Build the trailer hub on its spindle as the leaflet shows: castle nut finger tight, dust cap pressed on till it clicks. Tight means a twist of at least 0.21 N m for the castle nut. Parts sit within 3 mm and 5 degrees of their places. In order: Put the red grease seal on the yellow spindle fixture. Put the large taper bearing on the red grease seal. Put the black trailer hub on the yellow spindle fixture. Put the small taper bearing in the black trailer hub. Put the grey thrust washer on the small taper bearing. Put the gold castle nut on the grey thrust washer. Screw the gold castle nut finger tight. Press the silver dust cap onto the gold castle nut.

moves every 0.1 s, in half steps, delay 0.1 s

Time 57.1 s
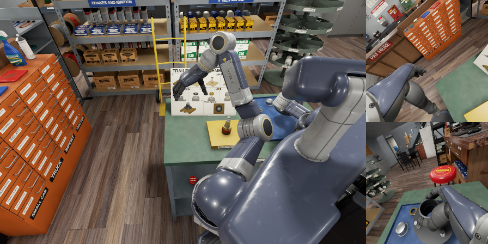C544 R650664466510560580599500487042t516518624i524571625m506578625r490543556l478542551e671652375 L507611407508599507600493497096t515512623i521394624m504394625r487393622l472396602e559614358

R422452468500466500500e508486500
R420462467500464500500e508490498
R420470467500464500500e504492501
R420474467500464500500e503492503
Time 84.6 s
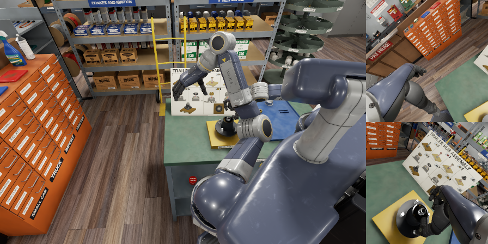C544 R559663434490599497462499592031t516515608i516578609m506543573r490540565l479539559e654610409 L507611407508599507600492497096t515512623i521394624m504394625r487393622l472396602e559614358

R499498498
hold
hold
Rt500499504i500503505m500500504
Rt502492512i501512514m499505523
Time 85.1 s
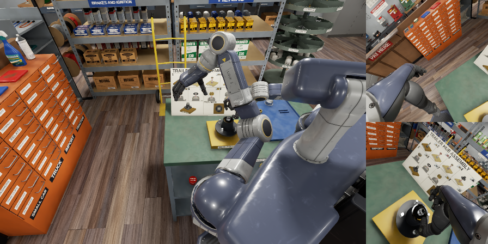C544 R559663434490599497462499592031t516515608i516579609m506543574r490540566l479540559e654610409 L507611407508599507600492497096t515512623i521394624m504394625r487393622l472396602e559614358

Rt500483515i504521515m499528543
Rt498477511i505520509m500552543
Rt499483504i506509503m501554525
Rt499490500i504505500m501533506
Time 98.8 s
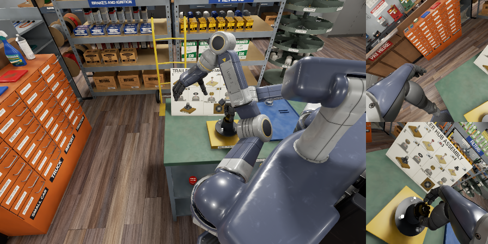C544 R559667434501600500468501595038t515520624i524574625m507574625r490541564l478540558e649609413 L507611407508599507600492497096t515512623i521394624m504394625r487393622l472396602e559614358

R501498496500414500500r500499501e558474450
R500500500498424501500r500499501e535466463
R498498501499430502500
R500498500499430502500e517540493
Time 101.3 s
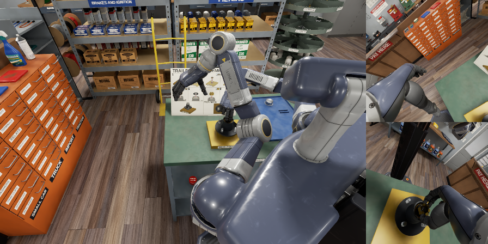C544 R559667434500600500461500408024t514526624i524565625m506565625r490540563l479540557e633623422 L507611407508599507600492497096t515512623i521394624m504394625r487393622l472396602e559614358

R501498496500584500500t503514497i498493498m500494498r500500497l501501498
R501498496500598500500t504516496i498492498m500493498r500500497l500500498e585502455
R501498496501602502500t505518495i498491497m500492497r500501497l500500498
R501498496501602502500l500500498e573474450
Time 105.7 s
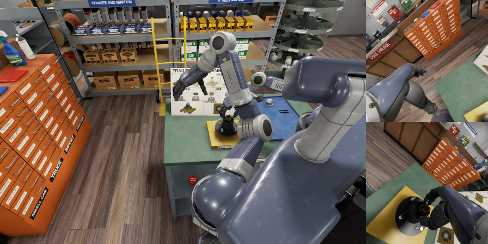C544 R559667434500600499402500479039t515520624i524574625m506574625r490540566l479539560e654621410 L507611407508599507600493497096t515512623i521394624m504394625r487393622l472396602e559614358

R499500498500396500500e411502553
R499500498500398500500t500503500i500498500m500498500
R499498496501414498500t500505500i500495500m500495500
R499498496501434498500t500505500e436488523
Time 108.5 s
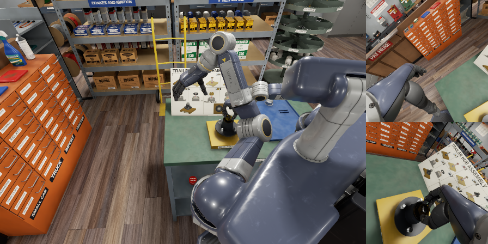C544 R559667435500600500438500579023t514525624i524564625m506563625r490543556l478542551e656610408 L507611407508599507600493497096t515512623i521394624m504394625r487393622l472396602e559614358

R498498492499598498500e403480559
R498498492499602498500e388484557
R496498493499604498500e383484548
R496498493499604498500e382466532
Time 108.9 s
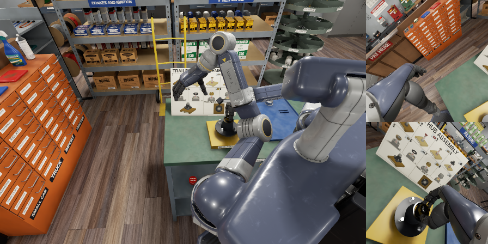C544 R560667435499600499519501598023t514525624i524564625m506563625r490543555l478542550e631606421 L507611407508599507600493497096t515512623i521394624m504394625r487393622l472396602e559614358

R496498493501602498500e390452517
R496498495501602498500e404454505
R496498495499602498500t503516496i498490497m500492497e418464499
R496496495500588500500t501507499i499496499m500497499e441476496
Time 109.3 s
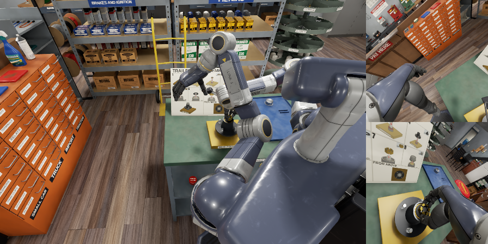C544 R560667434500600500583500556024t514525624i524564625m506563625r490543555l478542550e611597423 L507611407508599507600493497096t515512623i521394624m504394625r487393622l472396602e559614358

R497496497500566500500t500499500i500501500m500501500e459484495
R497498497500528500500t500498500i500502500m500502500
R497498497500490500500t500497500i500503500m500503500
R497498497500458500500t501496500i500503500m500503500e520510505
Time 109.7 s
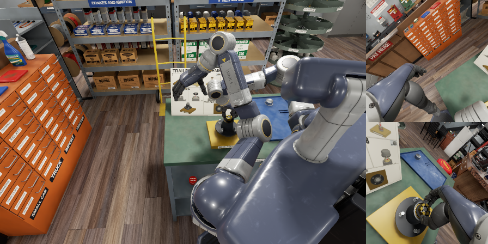C544 R559667434500600500595500532028t514523624i524567626m506566625r490543555l478542550e606595422 L507611407508599507600492497096t515512623i521394624m504394625r487393622l472396602e559614358

R499498496500434500500t501496500i500507500m500508500r500498504l500498503e537522506
R499500496500416500500t501498500m501508499l500499503e556534507
R499500498500404500500m501506499r500498507l501498505e573536502
R501498498500400500500i500501500m501501500r500500504l501499502e590536493
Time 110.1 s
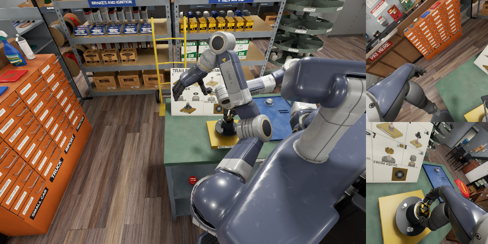C544 R559668434500600500564500577039t515520624i524574626m506574625r490541559l478541553e614599423 L507611407508599507600492497096t515512623i521394624m504394625r487393622l472396602e559614358

R501498496500398500500r500500504l501498503e601536481
R499498496500398500500r500500502l501499503e610540470
R499498496500398500500r500500502
R499500496501402502500r500500502l500500502e603520445
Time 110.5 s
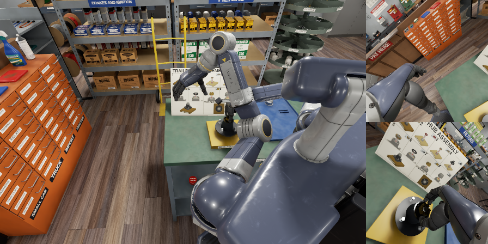C544 R559667434500600499490501600040t515519624i524574626m507574625r490541564l479539557e636607420 L507611407508599507600492497096t515512623i521394624m504394625r487393622l472396602e559614358

R501500498501408502500
R501498498501414502500r500499501l500500501
R499498498501420502500e548522463
R499498498501424502500
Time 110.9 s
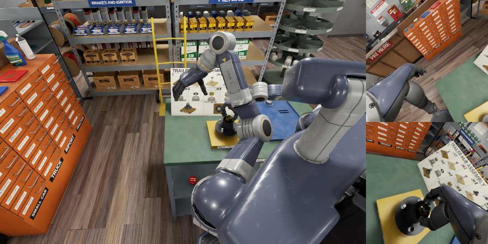C544 R559667434501600500429500570040t515519624i524574626m507574625r490541566l479539559e655612409 L507611407508599507600492497096t515512623i521394624m504394625r487393622l472396602e559614358

R499500498498424501500
R498500499498424501500
R499500498500422500500e484540515
R499500498500414500500
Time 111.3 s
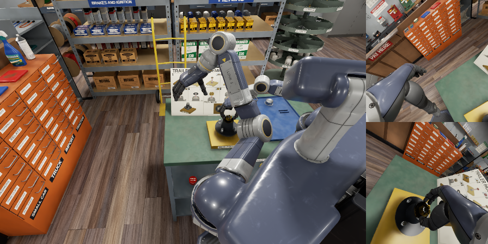C544 R559667434500600500402500519040t515519624i524574626m507574625r490540566l479539559e659619406 L507611407508599507600492497096t515512623i521394624m504394625r487393622l472396602e559614358

R499498498500404500500e449534540
R499498496500398500500
R499498496502398499500e425508549
R499500496502398499500
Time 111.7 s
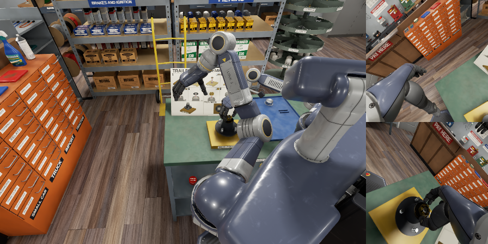C544 R559667434500600500414500448040t515519624i524574626m507574625r490540566l479539559e649626414 L507611407508599507600493497096t515512623i521394624m504394625r487393622l472396602e559614358

R499500498502400499500t500504500i500495500m500496500e407490546
R499498498500416500500t500505500i500494500m500495500
R499498498501438498500i500494500m500495500
R499498496501466498500t500499500i500494500m500495500
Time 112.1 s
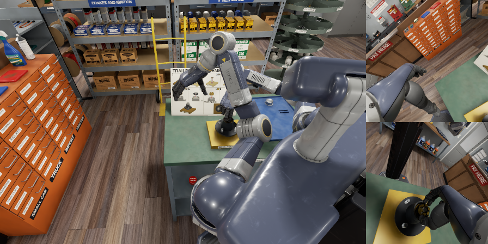C544 R559667434499600499466499406033t515522624i524569626m507570625r490540566l479539559e631625422 L507611407508599507600492497096t515512623i521394624m504394625r487393622l472396602e559614358

R501498496i500494500m500495500
Ri500494500m500495500
Ri500499500m500495500
Rt500501500i500497499m500499500
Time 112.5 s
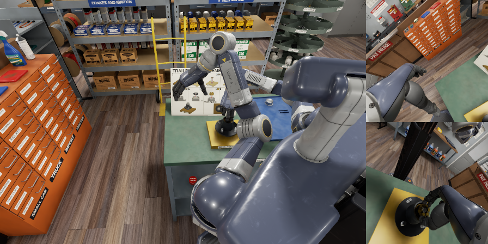C544 R559667434499600499475499403029t515521624i524564626m507565626r490540566l479539559e627625424 L507611407508599507600493497096t515512623i521394624m504394625r487393622l472396602e559614358

Rt501509498i499494498m499497498r500500499
Rt501513498i499492498m499495498r500500497l501500497e502492499
R499500498500512500500t501510498i499493498
R499500498500528500500t501511498i498492498m500495498r500500497
R499500498502550499500t502513497i498491497m500494497r500500497l501501497
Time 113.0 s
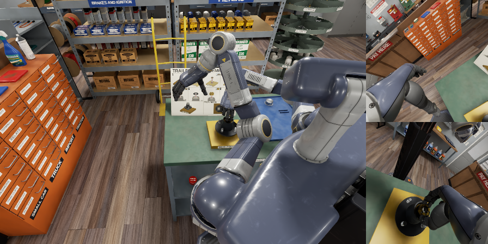C544 R559667434500600500469499405026t515523624i525563626m506564625r490540563l479539557e630625423 L507611407508599507600492497096t515512623i521394624m504394625r487393622l472396602e559614358

R499500498502572499500e562506476
R499500498500588500500t502515497i498490497m500493498r500500497l500500498
R501500498500598500500t502517496i498489496m500493497r500500497l500500498e583506455
R501500498501602502500t503519495i498488496m500492497
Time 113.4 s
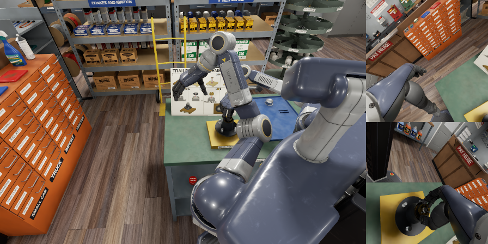C544 R559668434501600500428500430025t514523624i524563626m506563625r490540560l479539554e641626418 L507611407508599507600492497096t515512623i521394624m504394625r487393622l472396602e559614358

R501500498501602502500r500501498l500501498e573482450
R501498498501596502500
R501498496500586500500r500501499l500501499e539434468
R501498496500580500500
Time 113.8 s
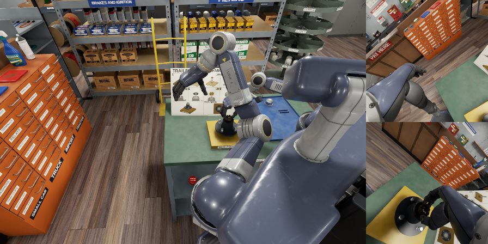C544 R559668434500600500400500507024t514524624i525563625m506564625r490541557l479540552e658618407 L507611407508599507600492497096t515512623i521394624m504394625r487393622l472396602e559614358

R501498496500574500500r499501499l500501499e504420486
R500498494500570500500e493446498
R500500492500572500500e484502515
R500500494500578500500r500502499e473524531
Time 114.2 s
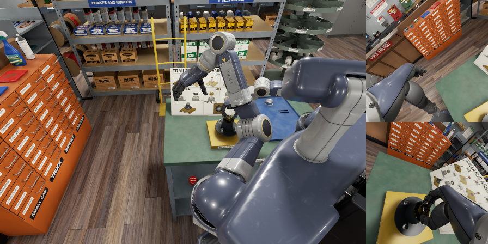C544 R559668434500600500416500554024t514524624i525563625m506564625r490542557l478541551e658607405 L507611407508599507600492497096t515512623i521394624m504394625r487393622l472396602e559614358

R500498494500582500500
R498500494499592498500
R498500494499600498500e396478559
R498498494501604498500
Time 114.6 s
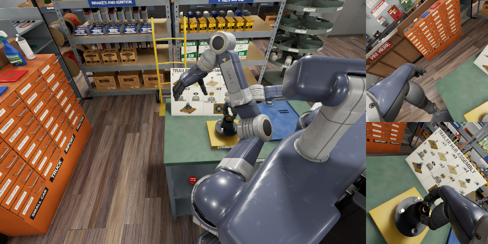C544 R559668435499600499464501593024t514524624i525563625m506564625r490543556l478541550e648609414 L507611407508599507600493497096t515512623i521394624m504394625r487393622l472396602e559614358

R498498494501604498500t505518496i497487496e382490546
R498500494499602498500e387466528
R498498494499602498500e393448512
R498498494499604498500e405454502
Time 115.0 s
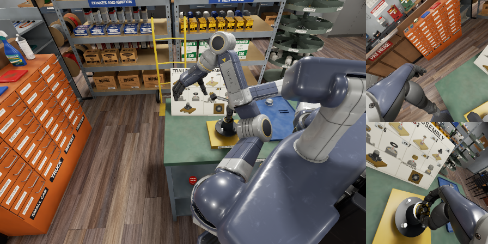C544 R560668435499600500541501591025t514524624i524563626m506564625r490543556l478541550e624603423 L507611407508599507600493497096t515512623i521394624m504394625r487393622l472396602e559614358

R496498495499602498500t503514497i498490497m500493498e418470499
R496498495499584498500t500505499i499496499m500498499e445480497
R496498495500560500500t499499500i500501500m500501500
R496498495500520500500t500498500i500502500m500502500e487498499
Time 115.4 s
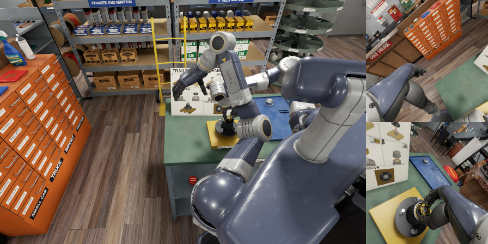C544 R560668434500600500591500540025t515524624i524564626m506564625r490543556l478541550e608596423 L507611407508599507600493497096t515512623i521394624m504394625r487393622l472396602e559614358

R497500497500482500500t501497500i500503500m500503500
R499498496500452500500t501495500i500503500m500503500e521508502
R499498496500430500500t500496500i500508499m500507499r500498504l500499501e541520505
R499500498500414500500t500499500m500507499r500499503l500498505e557530504
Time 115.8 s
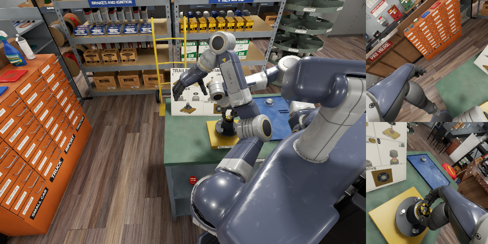C544 R559668434500600500588500547033t515520624i524568626m506569625r490543556l478541550e609596423 L507611407508599507600492497096t515512623i521394624m504394625r487393622l472396602e559614358

R499500498500402500500i499504500m500506500r500498507l500499504e577538501
R501498496500398500500m500502500r500499504l501499506e593540492
R501498496500398500500m500499500r500500504e605540480
R499498496502398499500m500498500r500500502l501500504
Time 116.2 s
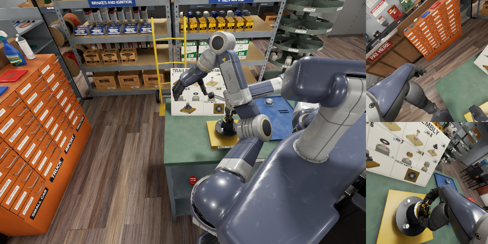C544 R559668434500600499535501594041t515519624i524575626m506576625r490541562l478540556e625603423 L507611407508599507600492497096t515512623i521394624m504394625r487393622l472396602e559614358

R499498496502400501500r500500502l500500502
R501498496501406502500e599514445
R501500498500412500500r500499501
R499500498500416500500r500499501
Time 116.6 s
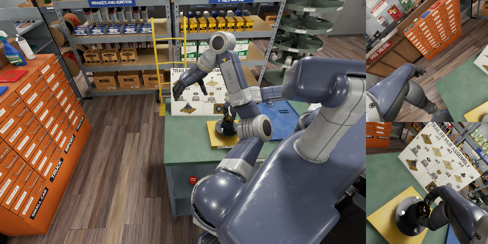C544 R559668434500600500460500592040t515519624i523574626m506574625r490541565l479539559e648608413 L507611407508599507600492497096t515512623i521394624m504394625r487393622l472396602e559614358

R499498498499422502500
R500498500499428502500
R500500500498428501500
R499500498500424500500e499532502 Le500500500
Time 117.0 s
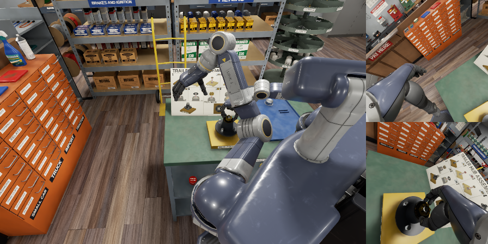C544 R559668434500600500415500553040t515519624i523574626m506574625r490540566l478539559e659614406 L507611407508599507600492497096t515512623i521394624m504394625r487393622l472396602e559614358

R499500498500422500500
R499498498500414500500e467548528
R499498496500404500500
R497498497501400502500e436528545
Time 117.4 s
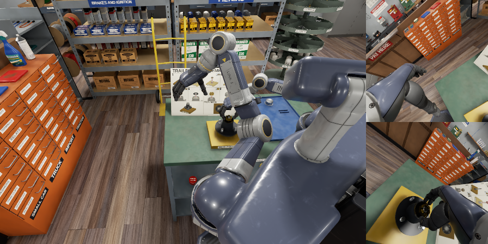C544 R559668434500600500400500494040t515519624i523574626m506574625r490540566l478539559e656622409 L507611407508599507600493497096t515512623i521394624m504394625r487393622l472396602e559614358

R497500497500398500500
R499500498502396499500e412496550
R499500498502400499500t500504500i500495499m500497500
R499498498501416498500i500494499m500496500e420484533
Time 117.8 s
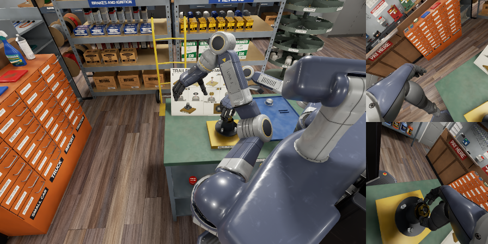C544 R559668434499600500433499426040t515519624i523574626m506574625r490540566l478539559e640626419 L507611407508599507600493497096t515512623i521394624m504394625r487393622l472396602e559614358

R501498496501438498500t500504501i500495500m500496501
R501498496501466498500t500500501i500496500m500496500
Rt500499500i500496500m500495500
Ri500495500m500495500
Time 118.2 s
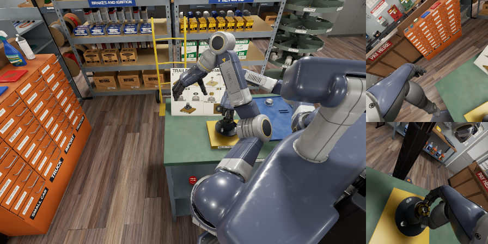C544 R559668434500600499475499403032t515521625i523568625m506569625r490540566l478539559e627624424 L507611407508599507600492497096t515512623i521394624m504394625r487393622l472396602e559614358

Rm500495500
Ri500501500m500495500
Rt500505499i500498499m500499499
Rt501513498i499495499m500496498r500500498l500500499
Rt501516497i499492498m500494497r500500497l501500497
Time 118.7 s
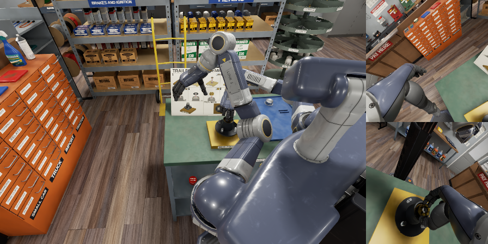C544 R559668434500600500475500403029t515521624i524565625m506564626r490540566l478539559e627624424 L507611407508599507600492497096t515512623i521394624m504394625r487393622l472396602e559614358

R499500498r500500497
R499500498i499492498m500492497r500500497l501501497
Rr500500497
Rr500500497l500500498
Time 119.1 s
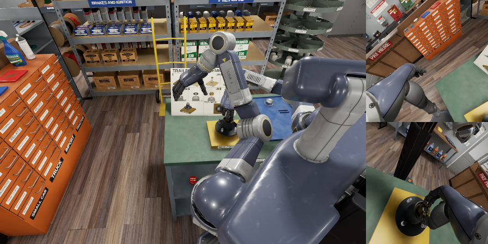C544 R559668434500600500475500403026t515523624i524564625m506564625r490540562l479539556e627624424 L507611407508599507600492497096t515512623i521394624m504394625r487393622l472396602e559614358

Rt501515497r500500497l500500498
Rt501516496i499491497l500500498
R501500498500506500500t501519495i499490497m499491496r500501498l500501498
R501500498500520500500t501520495i498489497m499490496r500501498l500501498
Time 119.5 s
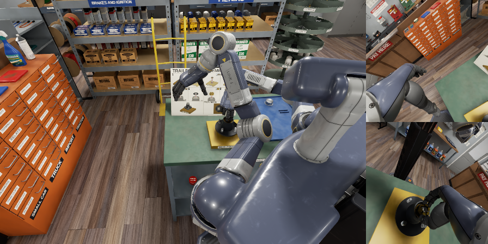C544 R559668434500600500475500403025t515523624i524564625m507564625r490540559l479540553e627624424 L507611407508599507600492497096t515512623i521394624m504394625r487393622l472396602e559614358

R499500498500540500500e536506488
R499502498501560502500r499501499l500501499
R499502498502578499500l500501499e570510469
R499500498500592500500
